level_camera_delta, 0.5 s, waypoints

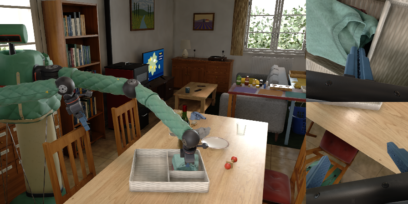R -327 467 1151, 36 93 13, 33 0 -94, 108. L 186 730 1215, 1 92 40, -2 40 -92, 2. Base. Camera 811, 0 30 95, 100 0 0

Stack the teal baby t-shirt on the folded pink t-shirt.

R500500501 L500510503483501500515 B500500500
